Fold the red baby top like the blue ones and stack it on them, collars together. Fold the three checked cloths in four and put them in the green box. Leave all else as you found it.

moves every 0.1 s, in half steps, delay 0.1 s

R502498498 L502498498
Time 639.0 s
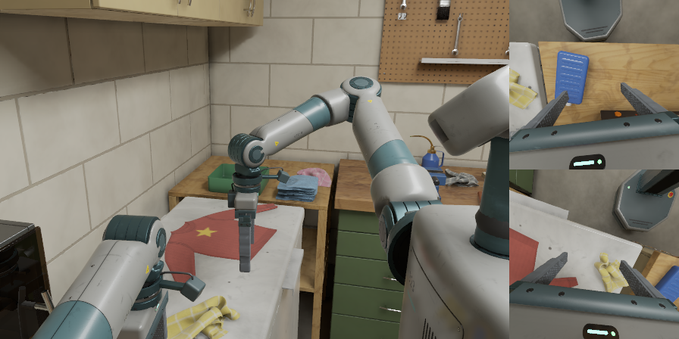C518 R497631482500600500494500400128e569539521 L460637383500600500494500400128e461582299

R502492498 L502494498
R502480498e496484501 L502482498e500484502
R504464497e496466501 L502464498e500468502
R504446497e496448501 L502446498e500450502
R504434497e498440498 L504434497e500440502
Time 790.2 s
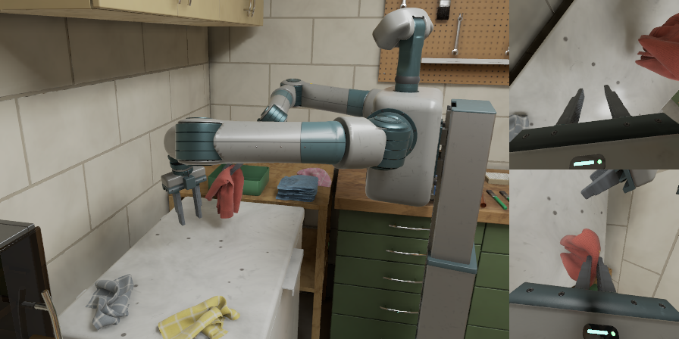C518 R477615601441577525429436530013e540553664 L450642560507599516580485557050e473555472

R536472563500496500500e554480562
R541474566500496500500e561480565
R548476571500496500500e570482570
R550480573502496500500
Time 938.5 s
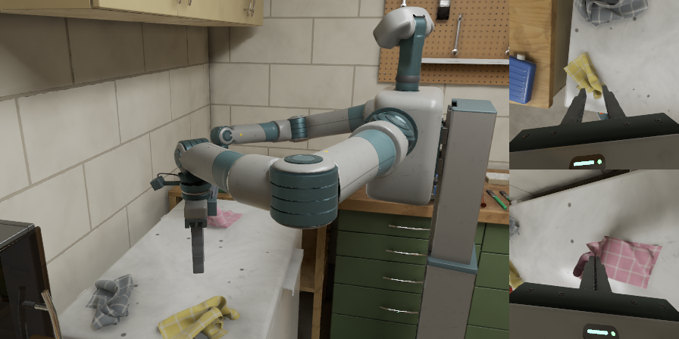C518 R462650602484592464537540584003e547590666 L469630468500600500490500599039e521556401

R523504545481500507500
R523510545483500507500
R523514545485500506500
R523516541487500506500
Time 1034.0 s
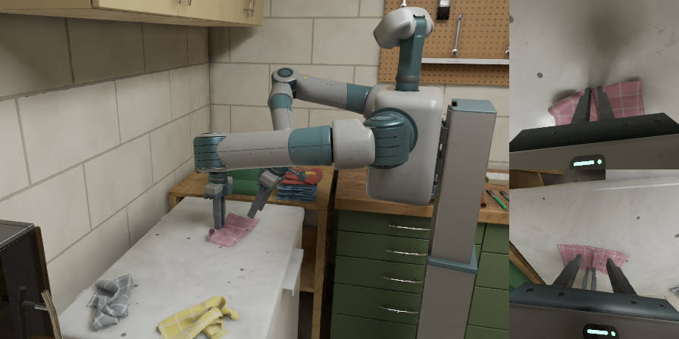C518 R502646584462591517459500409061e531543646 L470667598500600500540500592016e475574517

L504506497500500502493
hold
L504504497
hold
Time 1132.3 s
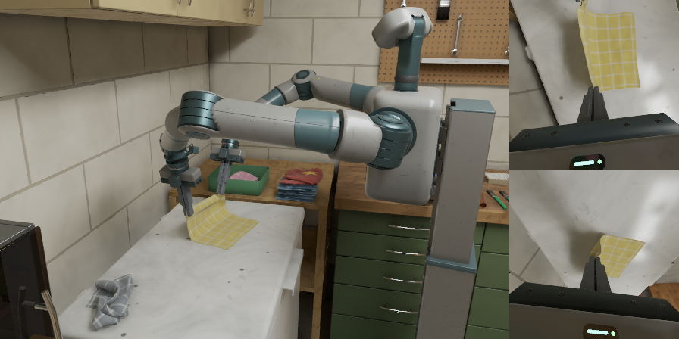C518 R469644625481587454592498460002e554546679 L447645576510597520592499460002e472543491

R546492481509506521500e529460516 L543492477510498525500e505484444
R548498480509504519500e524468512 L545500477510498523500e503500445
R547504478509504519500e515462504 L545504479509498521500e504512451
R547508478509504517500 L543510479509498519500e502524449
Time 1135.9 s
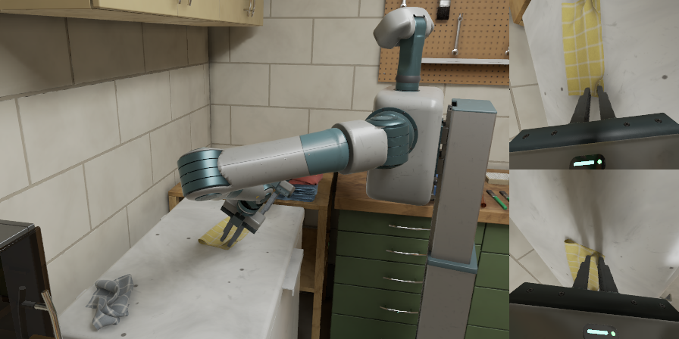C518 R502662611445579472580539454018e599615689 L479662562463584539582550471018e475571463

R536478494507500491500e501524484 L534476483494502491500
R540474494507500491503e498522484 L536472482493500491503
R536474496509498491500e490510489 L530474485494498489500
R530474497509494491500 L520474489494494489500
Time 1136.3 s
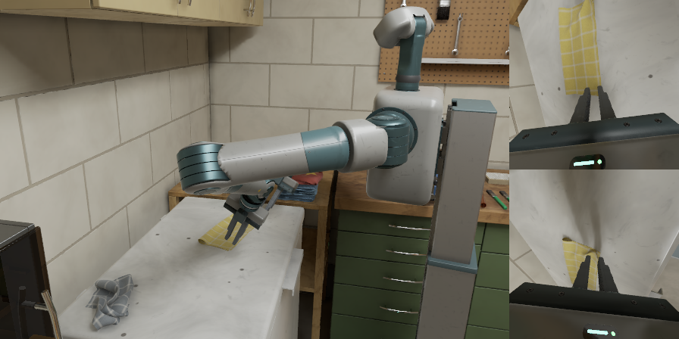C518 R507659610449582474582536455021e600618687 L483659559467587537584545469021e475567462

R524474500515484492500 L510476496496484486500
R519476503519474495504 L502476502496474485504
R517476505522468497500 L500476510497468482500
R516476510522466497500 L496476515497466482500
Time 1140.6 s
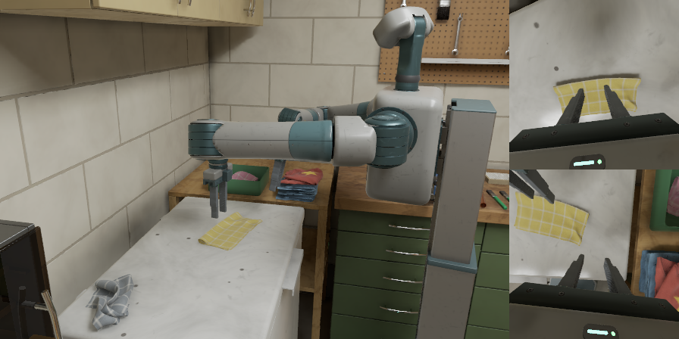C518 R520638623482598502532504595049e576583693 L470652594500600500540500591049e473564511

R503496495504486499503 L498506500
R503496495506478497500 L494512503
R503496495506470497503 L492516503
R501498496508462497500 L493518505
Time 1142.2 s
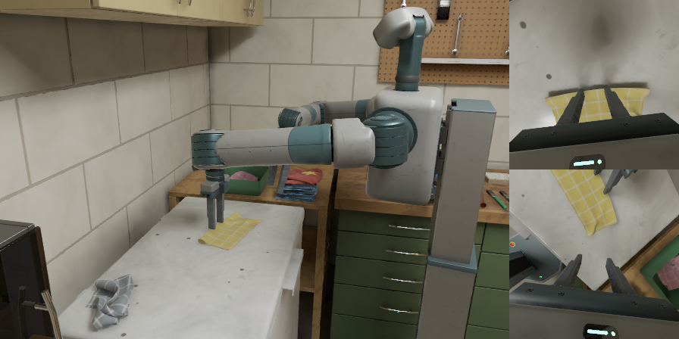C518 R520637621482598506453486587059e571578691 L467664596500600500540500591049e474571515

R501498496504476499500 L502508498
L502502500
R502498498502494500500
hold
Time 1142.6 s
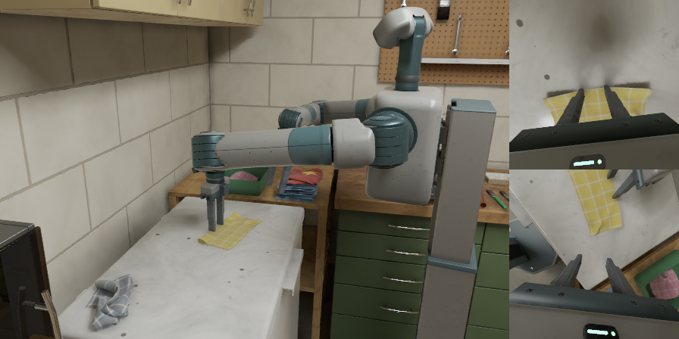C518 R520638620482598506440484578059e571577691 L467666596500600500540500591049e474572515

hold
R502498498
L502502498
L502508498
L502510498
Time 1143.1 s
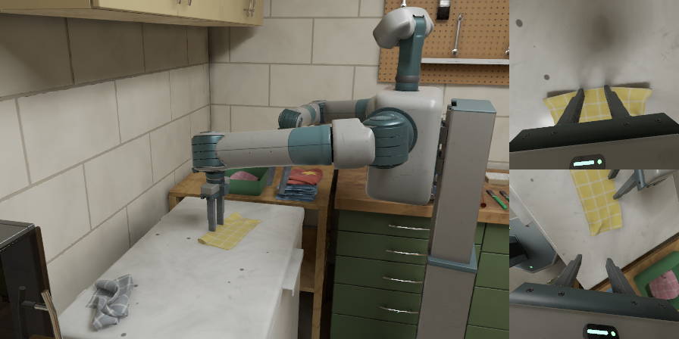C518 R520638620482598506439484578059e571577691 L467666596500600500540500591049e474572515

L502510498
L502510498
L502508498
L502506498
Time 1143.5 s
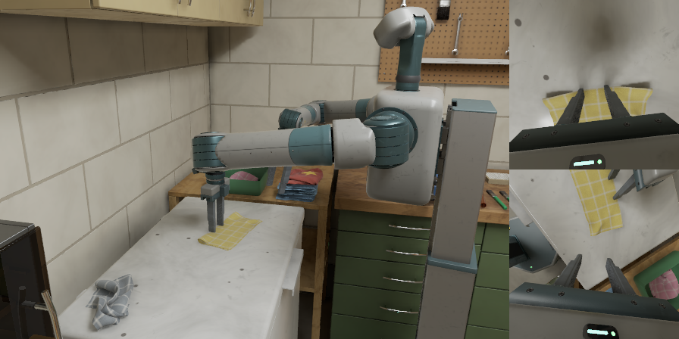C518 R521638620482598506440484578059e571577691 L467667596500600500540500591049e475573515

L502506498500500500493
hold
hold
L502504498
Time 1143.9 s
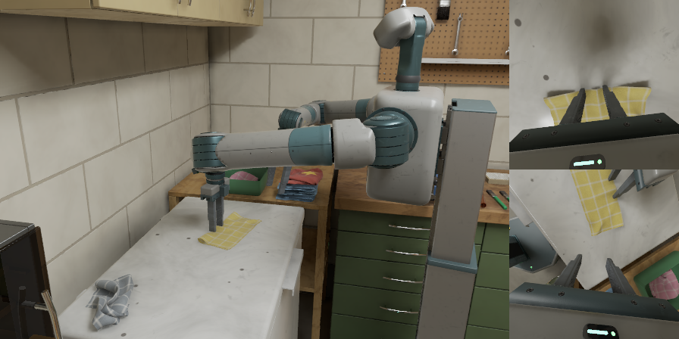C518 R520638620482598506440484578059e571577691 L467667596500600500540500591042e475573515

L502504498500500500490
hold
hold
hold
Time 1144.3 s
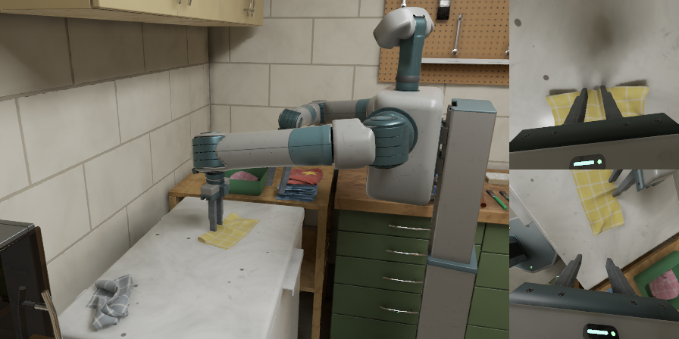C518 R520638620482598506440484578059e571577691 L467667596500600500540500592032e475573515

L502506498500500500492
hold
L502504498500500500492
hold
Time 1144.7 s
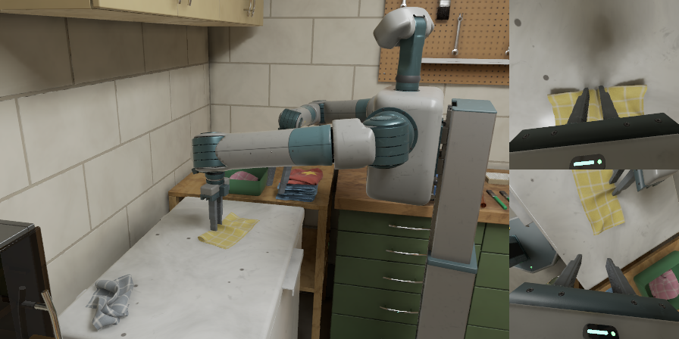C518 R520638620482598506440484578059e571577691 L467667596500600500540500592016e475573515

L502506498500500502493
hold
L501504496500500500495
L501504496500500500495
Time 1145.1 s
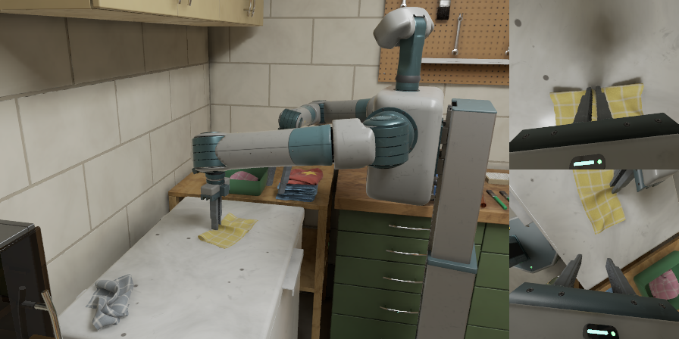C518 R520638620482598506440484578059e571577691 L467667596500600500540500592003e475573515

hold
L501506496
hold
hold
L501504496
hold
L501506496
hold
L501504496
hold
hold
L501506496
hold
hold
L501504496
hold
L501506496
hold
hold
L501504496
hold
hold
L501506496
hold
hold
L501504496
hold
L501506496
hold
hold
L501504496
hold
hold
L501506496
hold
hold
L501504496
hold
L501506496
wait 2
L501504496
hold
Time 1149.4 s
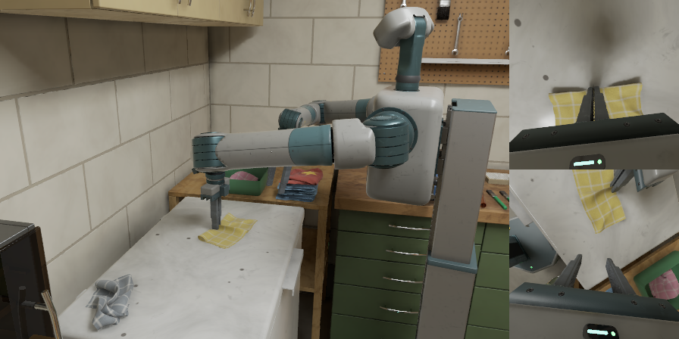C518 R520638620482598506440484578059e571577691 L467667596500600500540500592003e475573515

L501506496
hold
hold
L501504496
hold
hold
L501506496
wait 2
R501498496502494500500 L501504496
R499500496504488499500
R499500492506480499500 L501500496498500498500
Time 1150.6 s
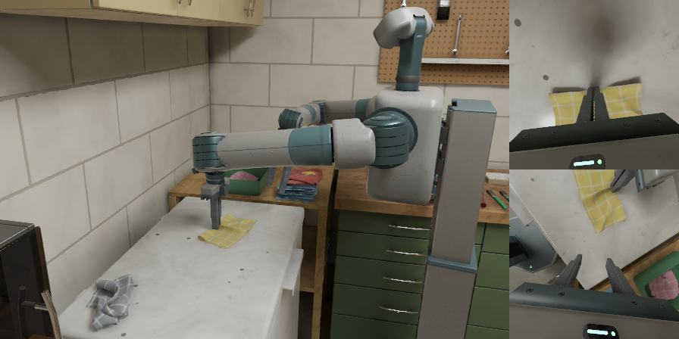C518 R520638620482598506438484577059e571577691 L467667596500600500540500592003e475573515

R499500492508472501503 L501498496
R498500488510466500500 L503496495497500496500
R498500486510462500500 L504492497
R498502484512460500500e483488493 L504490497499500496500
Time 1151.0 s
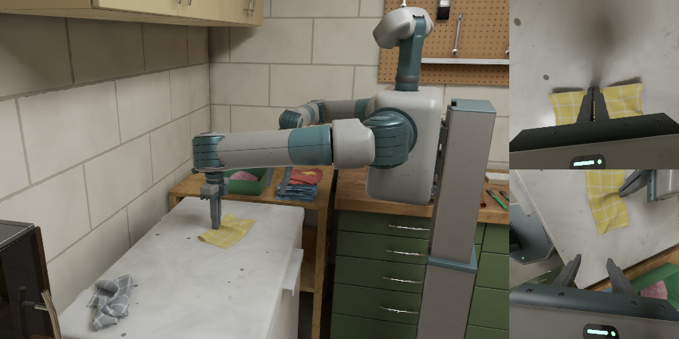C518 R520638619481598508427480565062e569576690 L467666596501600499540500592003e475573516

R498502484512458500500 L502488498
R497502482512458500500 L502488498499500496500
R495502481512458500500 L504488497
R495502481512460500503 L504490497497500496500
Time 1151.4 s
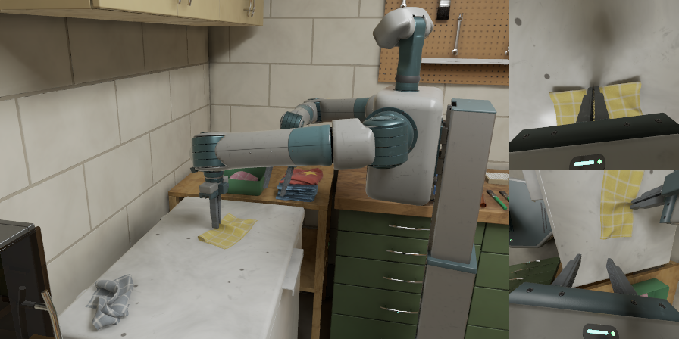C518 R519639617479597510413477544062e566574688 L467665596503600498540500592003e475573516

R495502481512460500500 L504490497
R493502479512458502500 L502490498497500496500
R492504477514458502500 L502488498
R490504475514458502500 L502488498
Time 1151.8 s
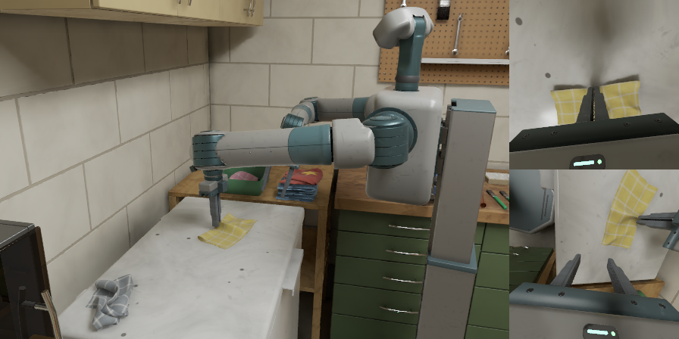C518 R518639614476596511406474520065e562573686 L468664596505600497540501592003e475572516

R490502475516460501500 L504488499500500498500
R490504473514460502500 L504490497499500496500
R487504472514460502503 L504490497
R487506470514460500500 L504490497499500496500
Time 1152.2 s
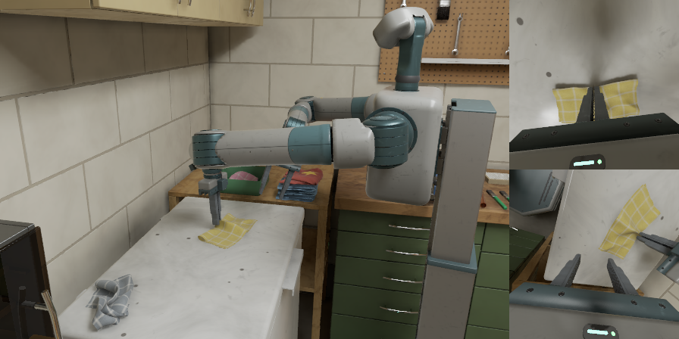C518 R516640610472595514404472494066e557572682 L468662596507600497540500592003e475571517

R485504470516458501500 L504490497
R487504470516458501500e469484472 L504490497497500496500
R485504470516458501500 L504490497
R485504470516460501500 L504490497
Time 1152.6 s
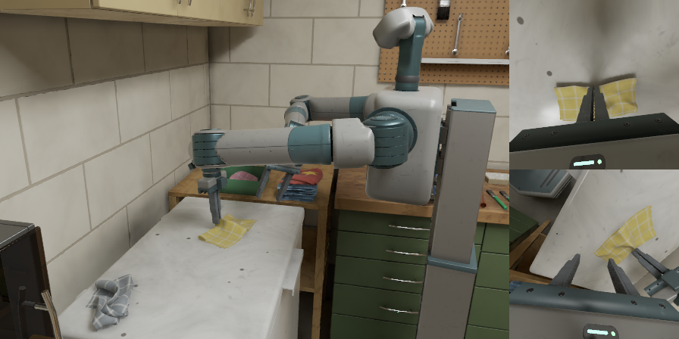C518 R513641605468593515409473469068e552571677 L468660596509600496540500592003e475571517

R483506468516462499503 L504490497500500498500
R483506468518464501500 L502492498
R481506467518464501500 L502492498500500498500
R479506469520464501500 L502492498500500498500
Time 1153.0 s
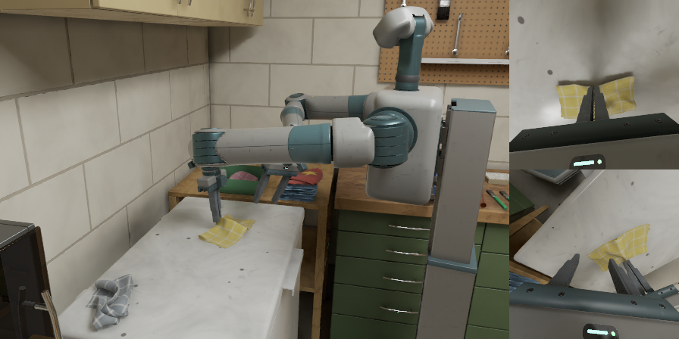C518 R510643600464592517418478447071e546568672 L468659596510599495540500591003e475570517

R477506469518464501500 L504490499
R477506467518464499500 L504490499498500498500
R475506468518464501500 L504490499498500498500
R475506470518466501500
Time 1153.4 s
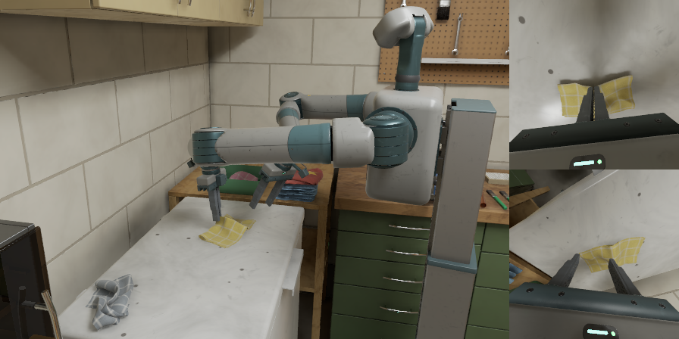C518 R506644594460590519432485428071e541566665 L469658596511599495540500592003e475570517

R477506471516468501500 L502494498500500498500
R482504476512474500500 L502494498
R487502482510480500500 L502494498500500498500
R494500489
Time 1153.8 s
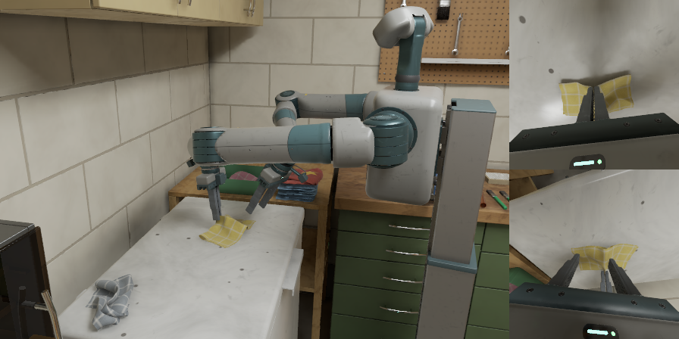C518 R502645590456588520446492416071e536564659 L469657595512599494540500591003e475570518

hold
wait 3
L504498499
R502498502
hold
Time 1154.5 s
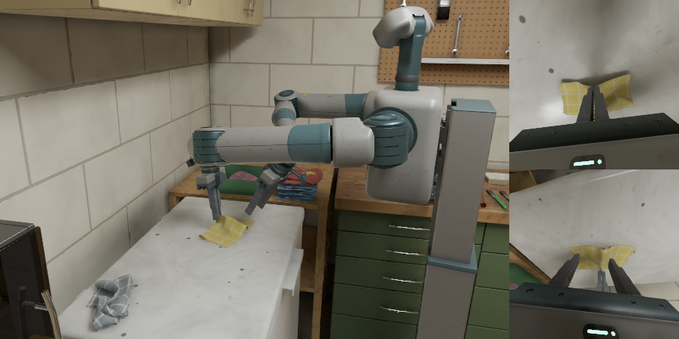C518 R501645589456587520449493414071e535564657 L469657595513599494540500592003e475570518

hold
hold
L502498500
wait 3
R498500498500498500500
R489500496502498500500
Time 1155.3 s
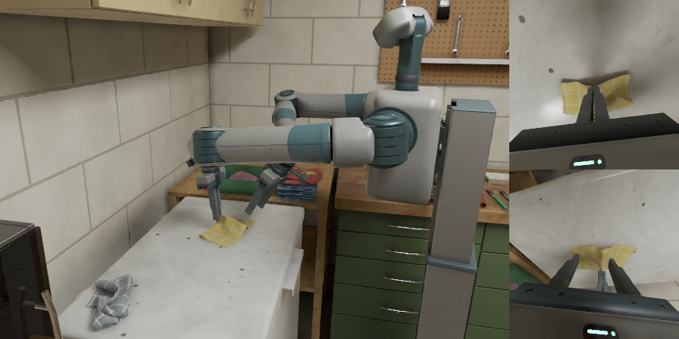C518 R501645589456587520449493414071e535564657 L469657595513599494540500591003e475570518

R481500495504496501500
R473500494504494501500
R467504495504492501500
R463506496506492501497
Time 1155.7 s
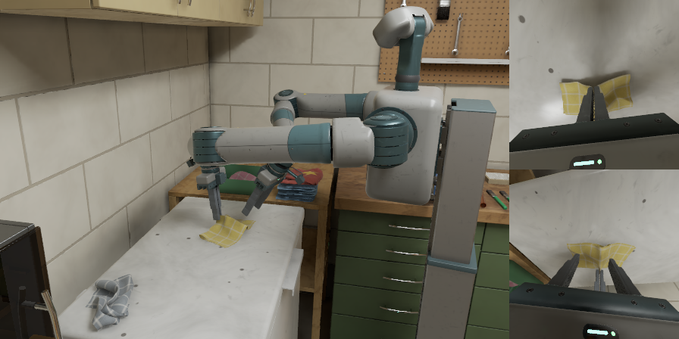C518 R497646589455587520451495413071e534563656 L469657595513599494540500591003e475570518

R463508496506490501500
R463510498507490503500
R464510500507490503500
R466514501504492501500
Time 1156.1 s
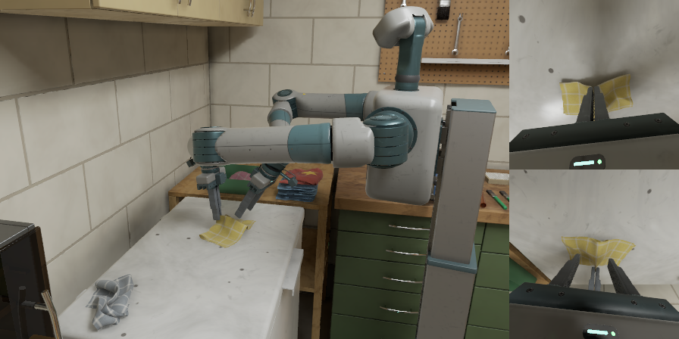C518 R491648588453586521456498410068e533563654 L469657595513599494540500591003e475570518

R468518503504494501500
R468526505502496502497
R469532507
R469536511
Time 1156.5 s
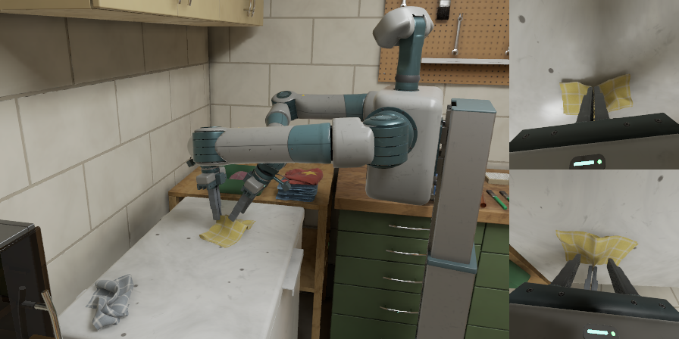C518 R485651589452585521459500409065e532564652 L469657595513599494540500591003e475570518

R475536510500498500500
R480534511502498500496
R485530508
R487526506500500502497
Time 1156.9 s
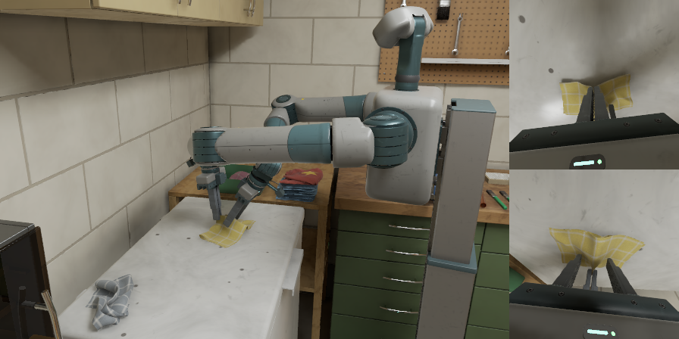C518 R480658591452585521460500409061e533568652 L469657595513599494540500591003e475570518

R490522504
R494518503
hold
R500504500
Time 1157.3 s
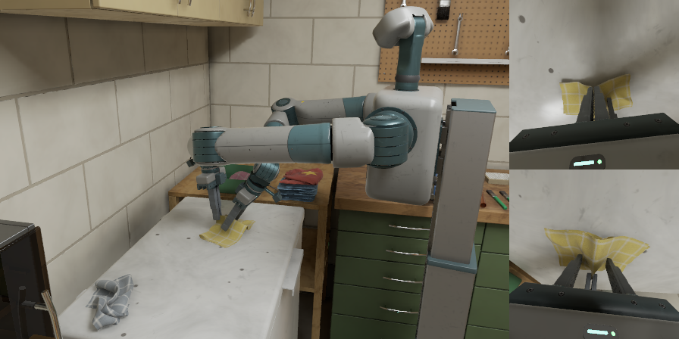C518 R478662592452585521460500409058e533571652 L469657595513599494540500591003e475570518

hold
R502498500500500500490
hold
hold
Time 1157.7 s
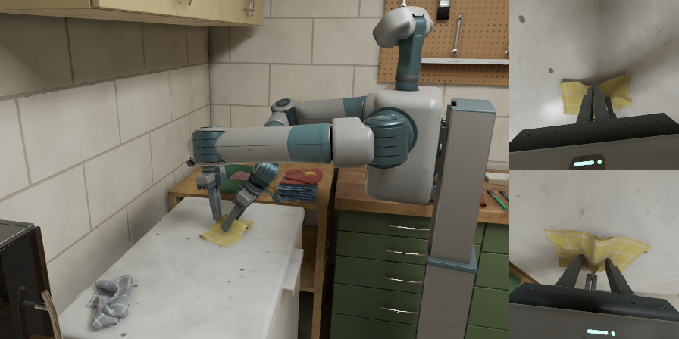C518 R478662592452585521460500409048e533571652 L469657595513599494540500591003e475570518

R502498500500500500497
hold
hold
R502498500500500500490
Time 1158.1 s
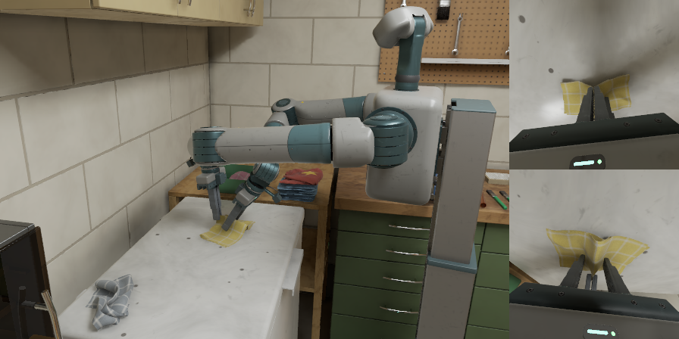C518 R478662592452585521460500409045e533571652 L469657595513599494540500591003e475570518

hold
R502496500
hold
R502496500500500500490
hold
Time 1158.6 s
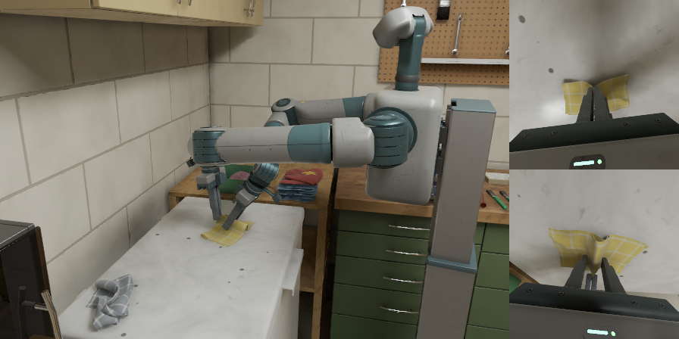C518 R478662592452585521460500409035e533571652 L469657595513599494540500591003e475570518

hold
hold
R502498500500500500490
hold
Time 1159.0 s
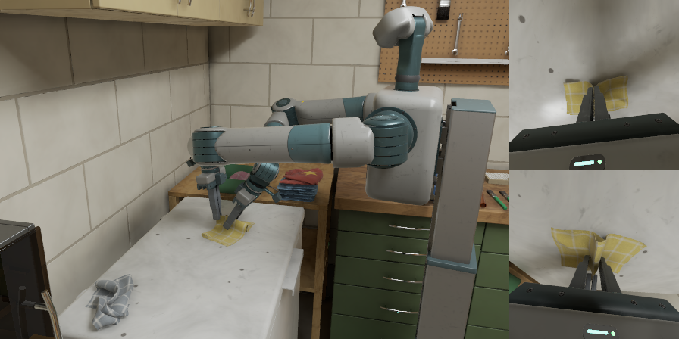C518 R478662592452585521460500409015e533571652 L469657595513599494540500591003e475570518

hold
hold
R502496500500500500492
hold
R502496500500500502504
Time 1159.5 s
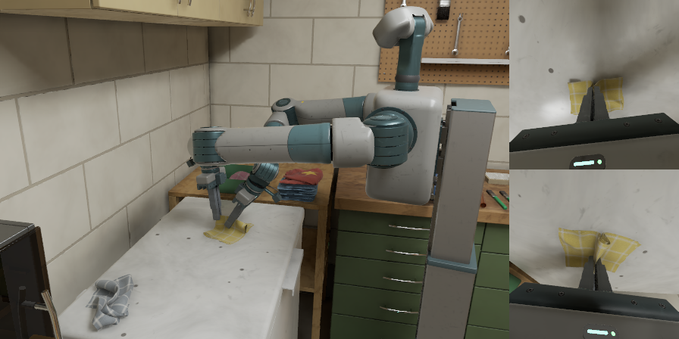C518 R478662592452585521460500409005e533571652 L469657595513599494540500591003e475570518

hold
R502498500500500500497
hold
hold
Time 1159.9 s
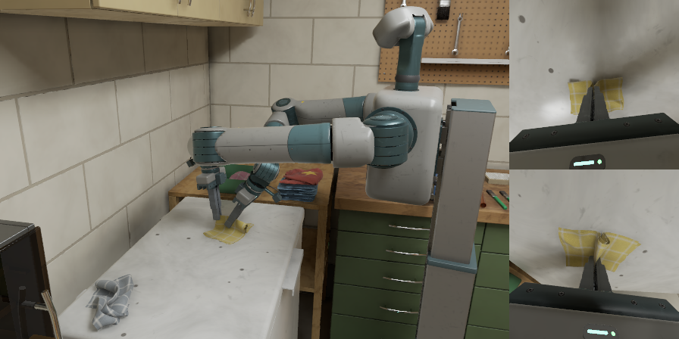C518 R478661592452585521460500409003e533571652 L469657595513599494540500591004e475570518

hold
hold
R502498500500500502490
hold
hold
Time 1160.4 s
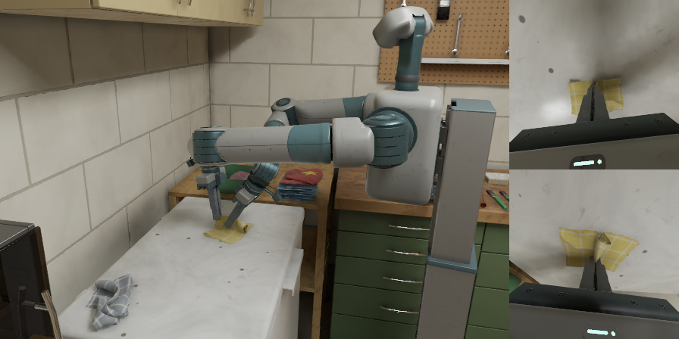C518 R478661592452585521460500409003e533571652 L469657595513599494540500592004e475570518

hold
hold
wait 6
L502498500500500500505
L502496500
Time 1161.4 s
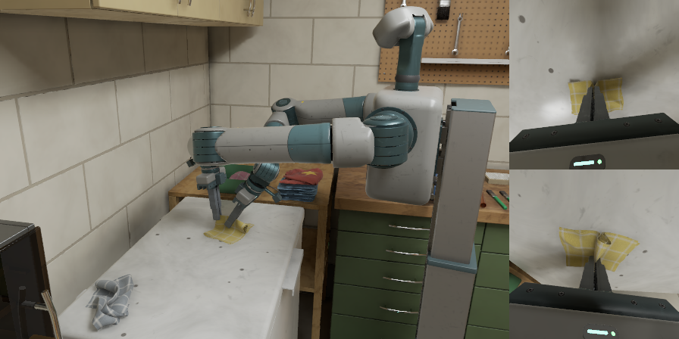C518 R478661592451585521460500409003e533571652 L469657595513599494540500591005e475569518

L502494500500500500506
R502498500502500498500 L502492500
L500490500500500500503
L500486500
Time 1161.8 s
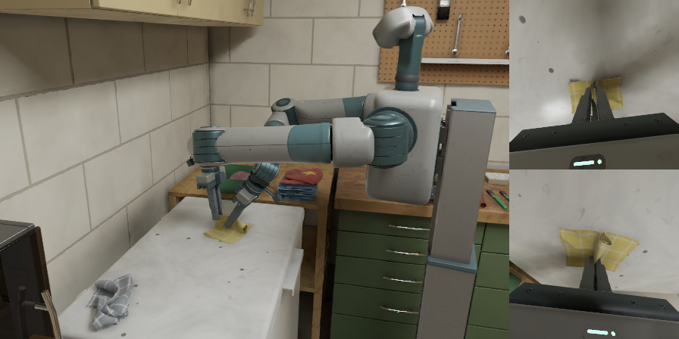C518 R478661592452585521460500408003e533571652 L469656596513599494540500591017e475569518

R502496500 L498476500
L496466501
R502494500 L494456501500500500503
R502494500 L492450501
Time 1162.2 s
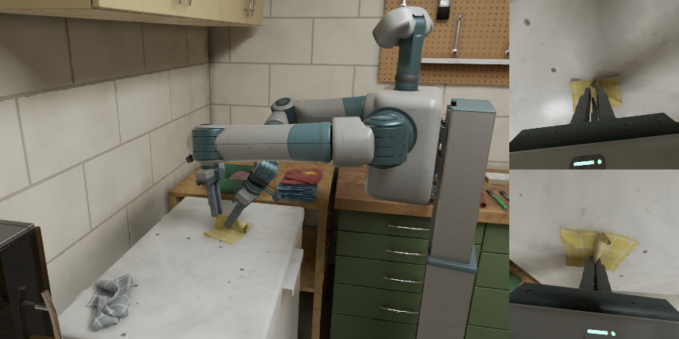C518 R478661592452585522460501409003e533571652 L468653596513599494540500591020e475568518

R502492500 L490450500
R502490500 L487452494502498502500
R502488500 L483454480503498504505
R502484500 L478454463503498506500
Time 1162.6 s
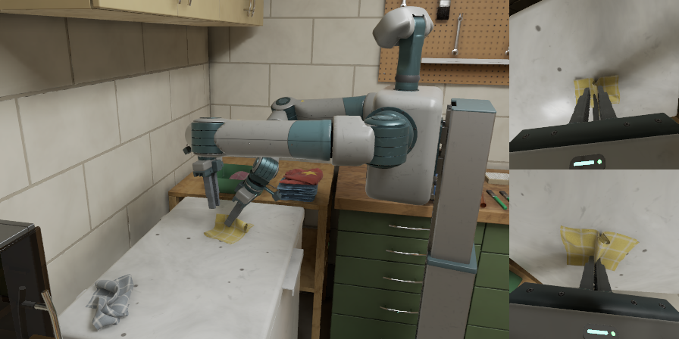C518 R478660592452585522460501409003e533570652 L466645596513599495540500592025e474563517

R502480498 L471454444501498506500
R502474498 L464456429501496506500
R502472498 L463462417501496506505
R502470500 L462466411
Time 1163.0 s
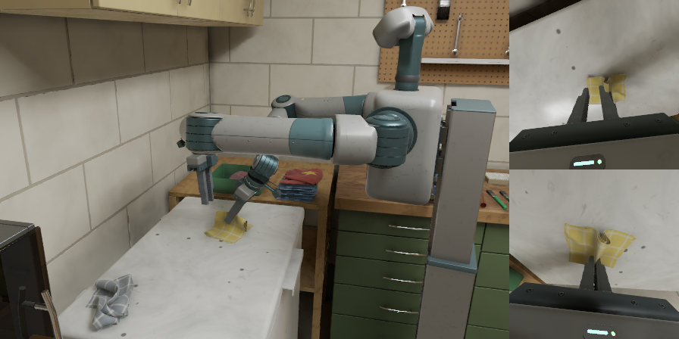C518 R478657592452585522460501409003e533568652 L461637586509600496538500592030e472558508

R502470500 L462476411503498504500
R502468500 L464484411501498504500
R502468502 L464490411501496504503
R503466504 L463492409501496504500
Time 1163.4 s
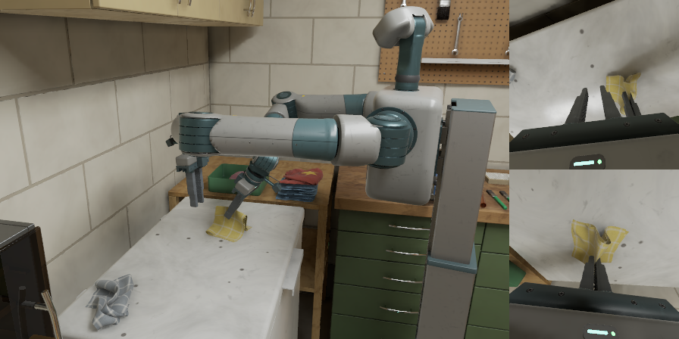C518 R478652591452585522460501409003e533565653 L454634571506600498537500593033e471555493

R503464504 L462494403
R503464506500498500500 L462494399501498504500e509492418
R501462506 L463496394
R502462510 L463496392501498504500
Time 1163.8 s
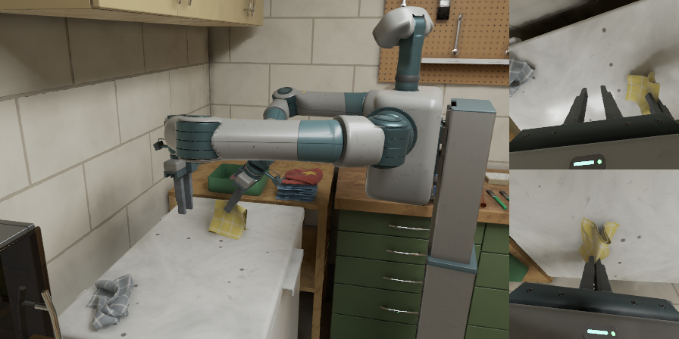C518 R478646592452585522460501408003e533561654 L447633555504600498535500594033e472555478

R502460510500500498500 L463496390500498502504
R502460510 L463494390501496504500
R502460510 L464494390
R502462512 L465496392501498504500
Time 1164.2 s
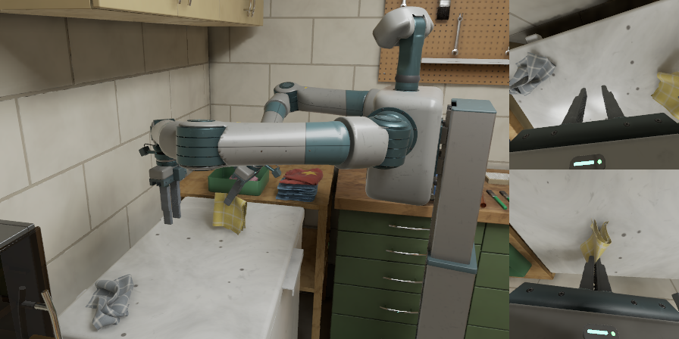C518 R478640594453586521460501408003e534556656 L440633536503600499534500594037e475554463

R502464514 L467496394501498504503
R502466516500498498500 L467498396
R501466518 L470498401501496504500
R503470518 L471498405e524498450
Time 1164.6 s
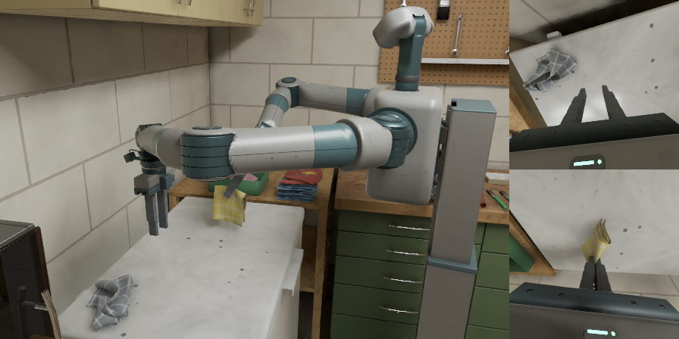C518 R477634596453586521461501408003e536552658 L434632518501600500533500594040e480555449

R503472522500498498500e512474512 L474498409
R502472528502498498500e515474518 L474498411500498500500
R503472534 L476500413
R504474538502498498500 L476504413500496500500
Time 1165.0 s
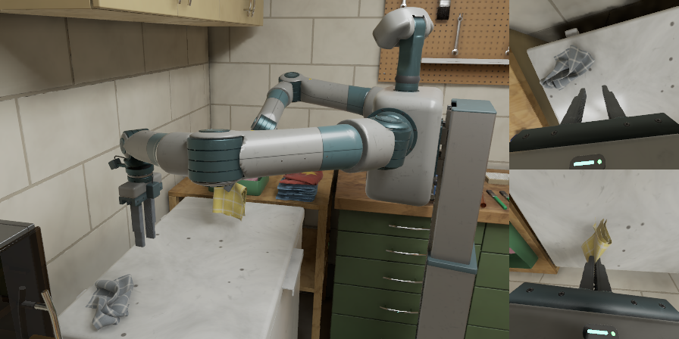C518 R477629599454586521462502407003e538547661 L428632502500600501531499595040e485554440

R503476544500496498500 L476508415
R504476550 L477508417498496500500
R505476556500496498500 L479508418
R505476560502498498500 L479508420
